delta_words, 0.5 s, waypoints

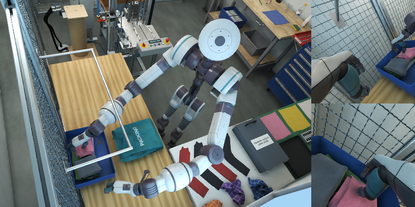R -254 1576 598, -11 99 -5, -92 -12 -37, 35, tips 21 30 153, 30 86 154, 6 86 155. L 21 1398 288, -34 94 0, 94 34 1, 51, tips 21 -23 153, 30 -94 154, 6 -93 154. Base. Camera 1669, 16 82 55, 98 -19 0

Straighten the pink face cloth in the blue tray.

R right 3 down 13 away 1 tipaway 1 tipright 2 open 1t500500500i500500500m500500500 L right 0 open 1t500501500i500500500
